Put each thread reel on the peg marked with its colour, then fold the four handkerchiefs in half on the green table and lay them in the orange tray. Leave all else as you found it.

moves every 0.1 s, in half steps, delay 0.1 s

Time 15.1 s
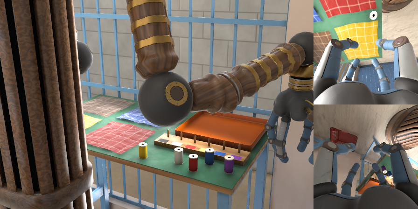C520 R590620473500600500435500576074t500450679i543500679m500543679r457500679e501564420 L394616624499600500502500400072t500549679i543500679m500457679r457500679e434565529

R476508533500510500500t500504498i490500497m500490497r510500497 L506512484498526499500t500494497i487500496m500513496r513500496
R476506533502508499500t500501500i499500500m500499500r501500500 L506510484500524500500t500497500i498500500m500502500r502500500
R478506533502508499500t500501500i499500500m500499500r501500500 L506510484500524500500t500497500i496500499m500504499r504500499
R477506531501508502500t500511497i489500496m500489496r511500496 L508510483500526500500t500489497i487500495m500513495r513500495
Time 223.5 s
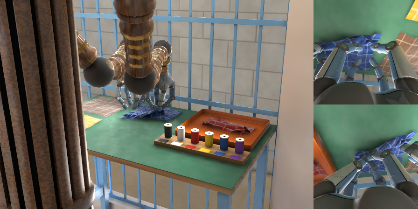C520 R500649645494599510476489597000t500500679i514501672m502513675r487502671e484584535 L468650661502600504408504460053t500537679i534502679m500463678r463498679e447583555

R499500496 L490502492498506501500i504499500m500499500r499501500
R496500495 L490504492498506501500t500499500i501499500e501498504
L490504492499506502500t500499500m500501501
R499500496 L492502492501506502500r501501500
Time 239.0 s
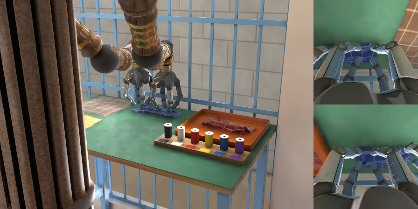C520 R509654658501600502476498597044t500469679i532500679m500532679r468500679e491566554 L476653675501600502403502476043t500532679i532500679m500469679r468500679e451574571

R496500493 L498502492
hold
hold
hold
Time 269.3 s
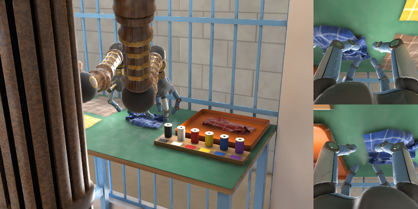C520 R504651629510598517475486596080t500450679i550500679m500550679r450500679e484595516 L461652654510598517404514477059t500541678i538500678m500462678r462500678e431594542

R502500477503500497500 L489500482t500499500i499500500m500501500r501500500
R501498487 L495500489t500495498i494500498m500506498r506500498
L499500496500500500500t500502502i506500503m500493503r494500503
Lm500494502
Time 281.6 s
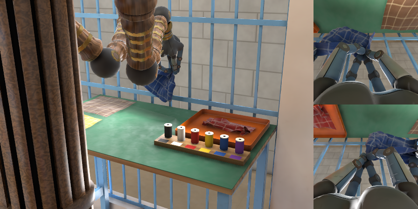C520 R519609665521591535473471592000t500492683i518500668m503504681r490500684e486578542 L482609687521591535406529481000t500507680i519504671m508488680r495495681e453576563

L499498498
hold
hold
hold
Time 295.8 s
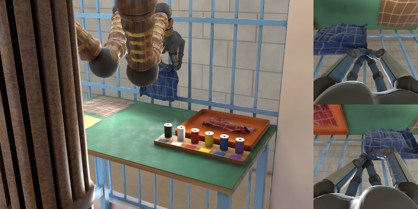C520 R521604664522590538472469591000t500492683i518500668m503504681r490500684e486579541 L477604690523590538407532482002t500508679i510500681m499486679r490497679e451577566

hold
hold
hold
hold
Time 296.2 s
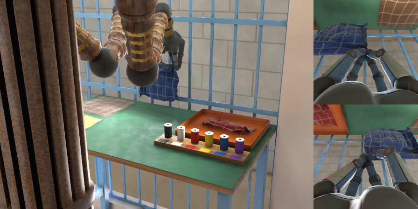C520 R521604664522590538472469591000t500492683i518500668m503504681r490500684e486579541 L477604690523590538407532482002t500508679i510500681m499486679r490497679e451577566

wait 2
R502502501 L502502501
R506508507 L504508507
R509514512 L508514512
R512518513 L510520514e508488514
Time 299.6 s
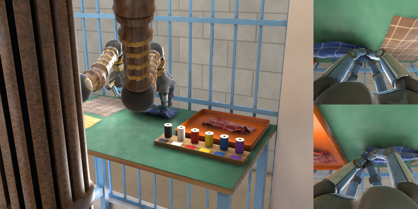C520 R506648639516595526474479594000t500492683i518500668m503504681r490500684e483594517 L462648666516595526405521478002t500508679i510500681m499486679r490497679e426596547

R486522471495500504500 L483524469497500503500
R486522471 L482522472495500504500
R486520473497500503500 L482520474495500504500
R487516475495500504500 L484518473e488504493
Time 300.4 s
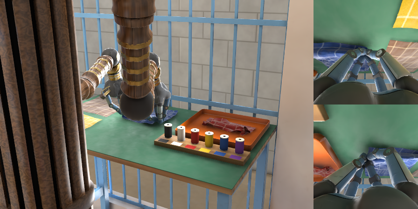C520 R500657628512597520475484596000t500492683i518500669m503504681r490500684e483597510 L456657655512597520404517477002t500508679i510500681m499486679r490497679e415600542

R494506487 L490508486
R497504488498500501500t500534479m497459470r544500469 L494504487t500475483i461500470m501537473r536503473
Rt500521488i496500500m497473481r532500478 L497502490499500502500t500486489i475500482m501526482r523503482
Rt500501494i505500506m497501494r505500491 Lt500506497i499500493m501503494r498503496
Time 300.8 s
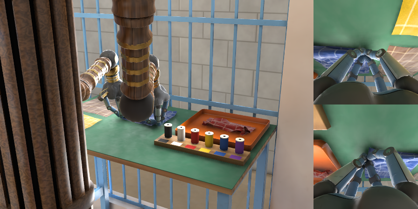C520 R498658626511598518475485596000t500491683i519500669m503504681r490500684e483598509 L454658653511598518404515477002t500508679i511500681m499486679r491497679e413601541

Rt500483497i510500509m497523498r483500495 Lt500519501i514500497m501486499r479503502
Rt500479496i511499508m497525499r480500498 L499498498t500517501i521499499m501482500r478502501
Rm498523502r483500500 Lt500517502i520499502m501482503r481501502
Ri503500502m499511501r491500500 Lt500507500i510500501m500492501r493500500
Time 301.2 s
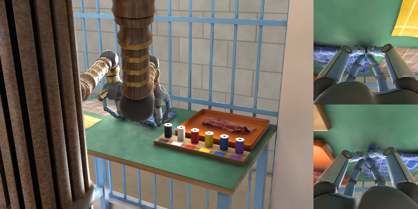C520 R499658626511598518476485596034t500473679i529500678m500526679r473500680e483598509 L454659653511598518404515477036t500527679i528500678m500471678r471500678e413601541

Lm500499501r499500500
Li499500500r501500500
Lt500499500
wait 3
R499492498t500494500i506500500m500506500r494500500 L501492498t500506500i506500500m500494500r494500500
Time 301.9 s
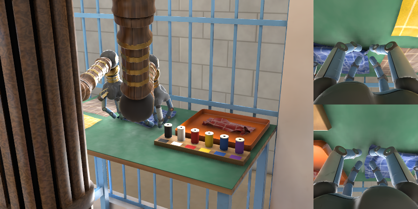C520 R499658626511598518475485596040t500470678i530500679m500530679r470500679e483598509 L454658653511598518404515477040t500529679i530500679m500470679r470500679e413601541

R499484498t500489500i511500500m500512500r489500500 L501484498t500512500i512500500m500488500r489500500
R500476500502500499500t500484500i516500500m500516500r484500500 L501476498502500499500t500516500i516500500m500484500r484500500
R501474502 L502472499
R502476508 L507476504
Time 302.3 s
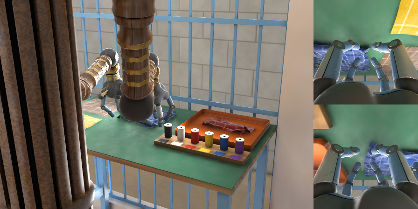C520 R499655626511598519475485596066t500457679i542500679m500542679r458500679e482597510 L454655653511598519404515477066t500544679i542500679m500458679r458500679e414601542

R504482515498500501500 L513484509498500501500
R504494524495500504500 L521492515495500504500
R506498531491500506500 L527498522491500505500
R508502535491500506500 L527500524491500506500
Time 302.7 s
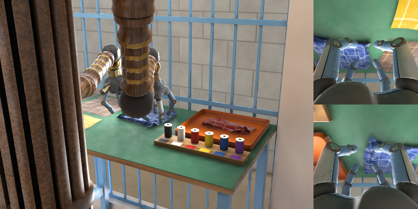C520 R499652631510598516476487596074t500453679i547500679m500547679r453500679e483594518 L458652656510598516404513477074t500547679i547500679m500453679r453500679e425596546

R506500536491500505500 L525502524493500506500e562466537
R505500532491500505500 L525500522493500506500
R505500532493500504500 L524500520493500506500
R505506526493500504500 L521504515493500504500
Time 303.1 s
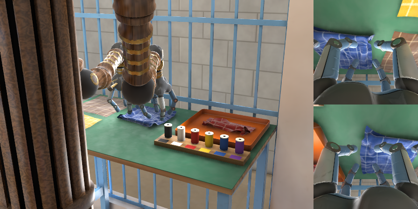C520 R501653639505600508476493597074t500453679i547500679m500547679r453500679e483587530 L463653662506599509403508476074t500547679i547500679m500453679r453500679e437589555

R505510517493500506500 L515510510493500504500
R502516508493500506500 L508516506493500506500
R500518500495500504500 L502518499493500504500
R501518498495500504500 L499518496495500504500
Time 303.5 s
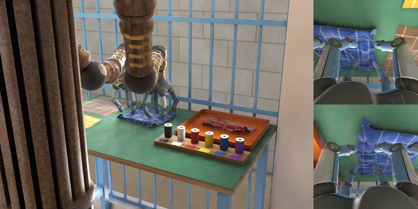C520 R501656642502600502476498597074t500453679i547500679m500547679r453500679e485582537 L466656664502600502403502476074t500547679i547500679m500453679r453500679e440586561

R501516498 L501516498
R499514498 L499514498
R499512496 L499512496500500500500
R501508498 L499510498
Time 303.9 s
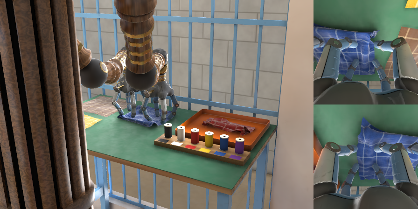C520 R501660642500600500476500597074t500453679i547500679m500547679r453500679e485581539 L466660664501600501403501476074t500547679i547500679m500453679r453500679e440585562

R501506498 L499506498
L501502498
hold
hold
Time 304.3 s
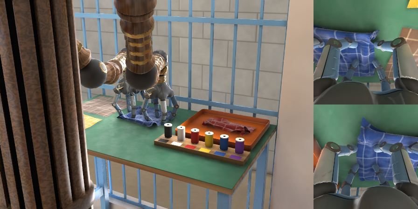C520 R501661642500600501476499597074t500453679i547500679m500546679r453500679e485581539 L466661664501600500403501476074t500547679i547500678m500453679r453500679e440585562

Rt500505500i494500500m500494500r506500500 Lt500495500i495500500m500506500r505500500
Rt500510500i489500500m500489500r511500500 Lt500489500i490500500m500511500r510500500
Rt500511500i488501500m500488500r512500500 Lt500488500i489500500m500512500r511500500
Rt500511501i487501500m500487500r512500500 Lt500488500i501499500m500513500r512500500
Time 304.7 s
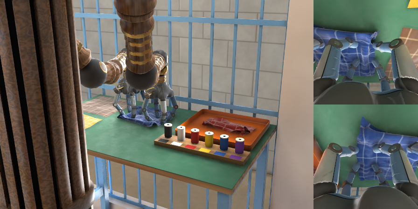C520 R501661643500600501476499597059t500462679i539500679m500540680r462500679e486581539 L466661664501600500403501476055t500537679i544501679m500462679r461500679e440585562

Rt500511500i487500500m500500499r512500500 Lt500488500m500513500r512500500
Rt500509500i489500499m500499499r508500500 Lt500490500m500511499r512500500
Rt500509496i482499493m500483494r514500494 Lt500495500r501500500
R503506497t500517491i470499484m500467486r526500485 Lt500496498i491500498m500507497r509500497
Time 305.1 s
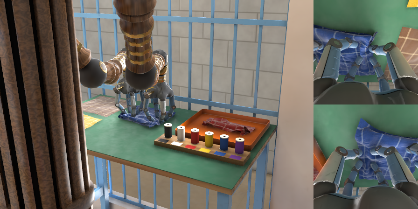C520 R501662642500600500476500597032t500476677i524500677m500527677r478500676e486581539 L466661664501600501403501476030t500525679i546500679m500475679r468500680e440585562

Rt500522487i466499478m500460479r532500479 Lt500487493i476500492m500520490r522500489
Ri476500485m500474485r523500486 Lt500479488i464500485m500530482r533500481
Ri484500490 Lt500480488i468500484m499529481r529500482
Rt500511494i484500490 Lt500488493i482500491m500517489r517500490
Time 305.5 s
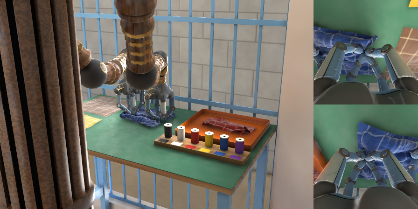C520 R501662642500600500476500597008t500485672i511500670m501513672r488499671e486581539 L466662664501600500403501476000t500510671i519501669m501496668r488499670e440585562

Rm499482488r517501489 Lt500491495i489499495m499512492
Rt500509495i486499491m499483490r516501490 Lt500493497i491499496m499511494r515500492
Rt500508496i488499492m499485491r514501492 Lt500494498i493500497m498509495r513500493
Rt500507497i490499494m499487493r512501494 Lt500495498i495500498m498507496r510500494
Rt500505498i492500496m499489494r510501495 Lt500497500i498500501m498504499r507500497
Rt500504498i494499497m499491495r508501496 Lt500500501i503500503m498500502r503501500
Rt500502500i497499499m499495498r504501499 Lt500502502i506500504m498497503r500501501
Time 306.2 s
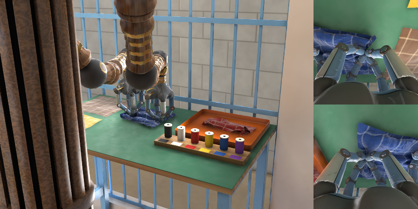C520 R501662642500600501476500597009t500485674i511501672m501513673r489499672e485581539 L466662664501600501403501476000t500510674i519500672m502495671r488499673e440585562

Rt500499501i501499501m499498500r501501501 Lt500502502i508500504m498496504r499501502
Rt500498502i504499502m499501501r498501502 Lt500503502i507500503m498494504r498500502
Rt500497502i505500503m499502502r496501502 Li506500503m499494504r497500502
Rt500497502i506500503m499504502r495501503 Lt500502501m500494503
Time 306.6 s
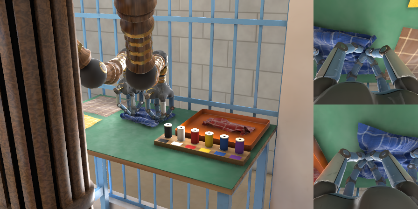C520 R501661642500600501476500597011t500484675i513500673m501514674r488499674e485581539 L466662664501600501403501476002t500513676i527500676m500492674r485500676e440585562

Rt500497502i505500503m499504503r495501503 Lt500502502i504500502m500495503r497500502
Rm500504502r496500502 Lm500497502
Rt500497502i504500503m500503502r497500502 Lm500498501
Lm500499501
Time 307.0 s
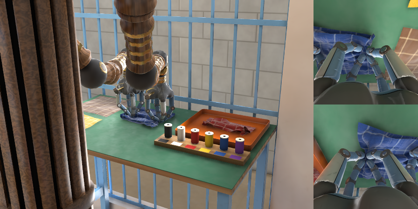C520 R501662642500600501476500597018t500481677i518500677m500518677r482500677e485581539 L466662664501600500403501476009t500515678i530500677m500486677r482500677e440585562

Rm500502501
Li502500501m500499501
Lr498500501
hold
Rr499500501
R499498496 L499496498i503500501
R499494496502500499500i502500501m500501501 L499494498502500499500
R499490498504500499500 L499490496504500499500
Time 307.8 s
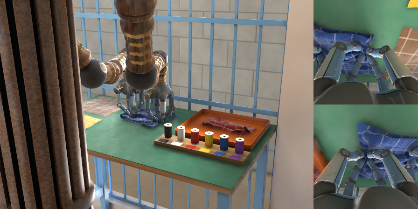C520 R501661642501600501476499597021t500479678i519500678m500520678r481500679e485581538 L466661664501600501403501476011t500515678i532500678m500485678r481500678e440586562

R501486498503500497500 L499484496505500496500
R501482498505500496500 L499480498505500496500t500506501i495500501m500494501r498500501
R499480498507500496500t500498500i502500500m500501500r497500500e491508488 L499480498507500496500t500508501i491500501m500491501r495500501
R502476499509500495500t500497500i504500500m500503500r496500500e488510487 L501478498509500494500e500504484
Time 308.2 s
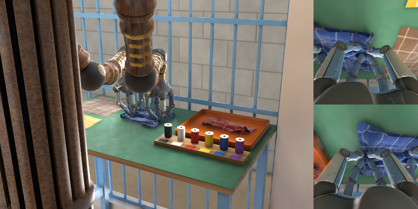C520 R501658643503600505476496597023t500479678i521500678m500521679r480500679e484584535 L466658664503600505403505476020t500520679i529500680m500481679r479500679e438588558

R500474500511500493500r496500500 L500474500511500493500m500496500r497500500
R502474499511500493500 L500474500511500495500i498500499
R500476500509500494500 L499476498509500495500
R499482498507500496500 L501480498507500496500
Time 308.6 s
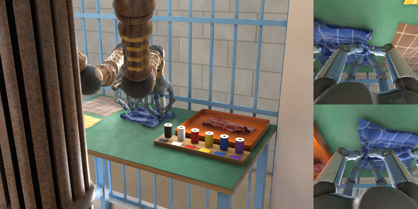C520 R502652643508599513476490596028t500476678i524500678m500524679r476500679e482587531 L466652665508599513403511477027t500523679i524500679m500477679r476500679e436590554

R499486498505500496500 L499488498505500496500
L499494498
hold
hold
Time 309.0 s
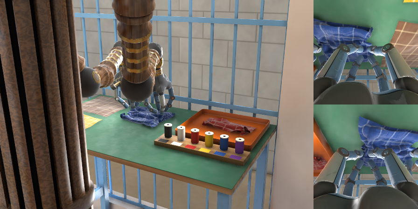C520 R502651643509598515476488596028t500476678i524500678m500524679r476500679e482588529 L466651665509598515403513477027t500523679i524500679m500477679r476500679e435591553

hold
R499502498499500502500t500495500i505500500m500505500r495500500 L501500498498500501500t500504500i504500500m500496500r496500500
R499504496497500503500t500489500i511500500m500511500r489500500 L501504496497500503500t500510500i509500500m500490500r491500500
R499508496495500504500t500487500i513500500m500513500r487500500 L499508496493500504500t500513500i513500500m500486500r487500500
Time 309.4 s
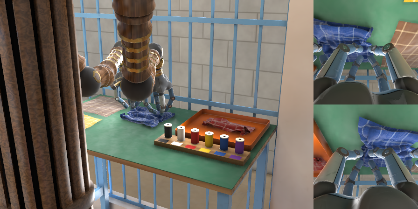C520 R502652643508599513476489596042t500469678i530500678m500530678r470500678e482587530 L466652664508599513403511477039t500530679i529500679m500471679r471500679e436590553

R499510496493500504500 L501512496491500505500
R497510497491500505500 L501512498493500506500
R496510495491500506500 L501510498493500506500
R498510494491500506500 L499510496491500505500t500501500
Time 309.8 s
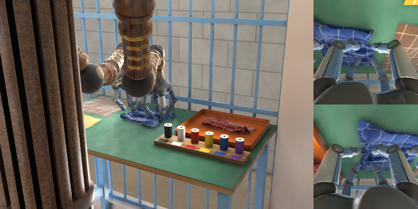C520 R501654643504600507476494597055t500462678i537500678m500537679r463500679e483585534 L467654664505600508403506477055t500537679i537500679m500462679r463500679e439588557

R498510494493500504500 L499510496491500505500
R497512497493500504500 L501512496493500504500
R499516496495500504500 L499514496495500504500
R499518498497500503500 L501518498497500503500
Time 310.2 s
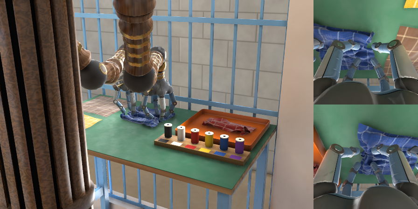C520 R500657642501600501476499597056t500462678i538500678m500537679r463500679e484582537 L466658664502600501403502476056t500538679i538500679m500462679r463500679e440586561

R499520496 L501518498
R499514498 L499514498
R499510496 L499510496500500500500
R499504498500500500500
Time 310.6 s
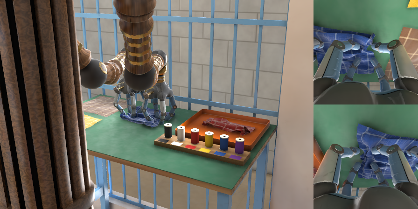C520 R500661642500600501476499597055t500462678i538500678m500537678r463500679e484581538 L466661664501600501403501476056t500538679i538500679m500462679r463500679e440586562

Ri500501501
hold
Rt500502501i499501501m500498501r502500500 Lt500497500i498500500m500503500r503500500
Rt500504500i496501500m500496500r505500500 Lt500495500i495500500m500505500r505500500
Rt500505500i496501500m500496500 Lt500494500m500505500
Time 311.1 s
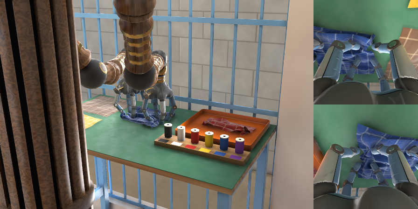C520 R500661642500600500476500597053t500464679i536500679m500537679r464500679e484581539 L466661664500600501403500476052t500536679i536500679m500464679r464500679e440586562

R501502496t500506500i495500500m500494500r505500500 L501502498t500494500i495500500m500505500r506500500
Rt500505500i495500500r505500500 Lt500494500i495500500m500505500r506500500
Rt500505500i495500500m501494500r505500500 Lt500494499i495500500m500505500r506500499
Rt500505500i495500500m500499499r505500500 Lt500494499i495500500m500506500r501500499
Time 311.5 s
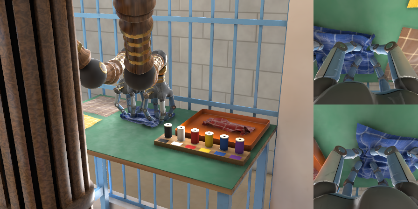C520 R500661642500600501476499597044t500471679i531500679m500534680r470500679e484581538 L466661664500600501403501476039t500529679i530500679m500470679r467500680e440586562

Rt500505500i495500500r505500500 Lt500494500i495500500m500506500
Rt500505500i495500500m500500499r505500500 Li495500500m500506500
Rt500505500i495500500r505500500 Lt500495500i495499500m501506499
Rt500505500i495500500r505500500 Lt500494500i494499500m501501499
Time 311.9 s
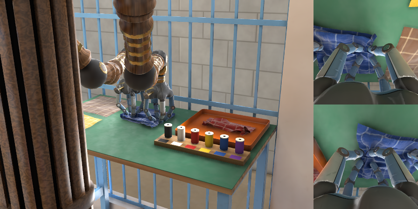C520 R500661642500600501476500597038t500477679i525500679m500535679r477500679e484581538 L467661664501600501403501476027t500521679i524500679m499475680r468500679e440586562

Rt500506500i495500500r505500500 Lt500494500i494500500
Rt500506500i495500500r505500500 Lt500494500i499500500
Rt500507499i494500500r506500500 Lt500494499
Rt500507499i494500500r506500500 Lt500494499
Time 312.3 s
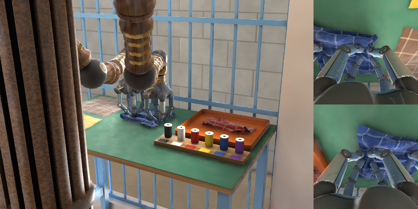C520 R501661641500600500476500597033t500482680i520500680m500534679r482500679e484581539 L467661663501600500403501476020t500515679i523499679m500475679r468500679e440585562

Rt500507499i494500499r506500499 Lt500495500
Rt500506499i493501499r507500499 Lt500496500
Rt500506499i493501499r507500499 Lt500495500
Rt500506499i492500499r505500499 Lt500495500
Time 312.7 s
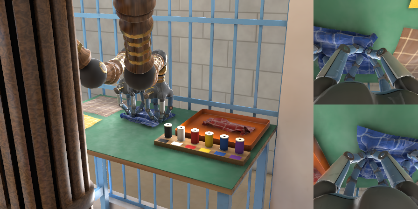C520 R500661642500600500476500597027t500488680i517500681m500534679r485500681e484581539 L466661663501600500403501476015t500509679i523499679m500475679r468500679e440585562

Rt500503498i495500497m500498499r505500497 Lt500495500
Rt500512493i481500489m500484494r520500489 Lt500494500
Rt500521487i468500479m500471486r533500479 Lt500490495i485501493m500514494r513500495
Rt500527482i460499471m500467481r540499470 Lt500482487i472501484m500527485r527500487
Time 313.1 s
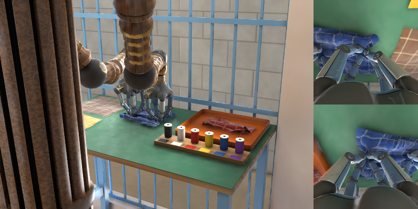C520 R501661642500600500476500597004t500493678i514504680m501516671r488504680e484581539 L466662663501600500403501476000t500500677i520498678m500482676r474500676e440585562

Rt500524483m500478486 Lt500478482i464501476m500534478r534500480
Ri462494472m499485491r538497471 Lm501526483r525500485
Lt500481486
hold
hold
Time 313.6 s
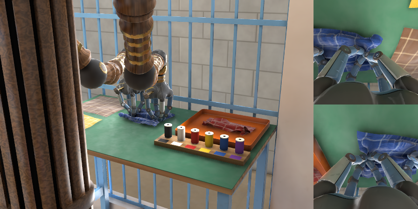C520 R500661642500600500476500597000t500495676i514507679m501514670r488503680e484581539 L467661663501600500403501476000t500499676i518498677m498485674r482500673e440586562

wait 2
R501502498 L498498501
R502500499502500499500 L498494499502500499500
R502496499504500499500 L498492499504500499500
R502490499504500499500 L497488497504500499500i467502478
R502486499505500496500t500520486 L497482497505498496500e504500491
